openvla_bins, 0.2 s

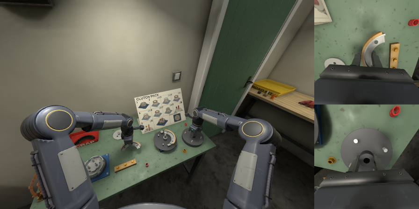R 275 230 799, 0 81 59, 70 -42 57, 41. L -178 269 718, 0 80 60, 15 59 -79, 29. Base. Camera 703, 0 -80 -59

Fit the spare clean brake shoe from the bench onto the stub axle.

128 128 128 128 128 128 71 132 101 109 128 87 98 1 128 128 128
